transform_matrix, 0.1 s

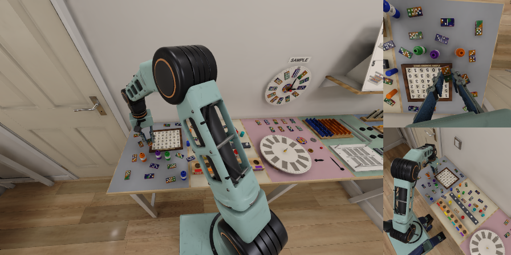R 462 341 953, 0 1 -100, -32 95 1, 23. Base. Head -3 45. Camera 1 131 1500, 71 -4 -71, -5 -100 0
matrix: -0.949 -0.317 -0.004 0.462 -0.317 0.948 0.008 0.341 0.001 0.009 -1.000 0.953; gripper: 0.023
base: 0.000 0.000 0.000
head: -0.053 0.785

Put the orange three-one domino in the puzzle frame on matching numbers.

matrix: -0.993 -0.116 0.000 0.486 -0.116 0.993 0.000 0.333 0.000 0.000 -1.000 0.928; gripper: 0.021
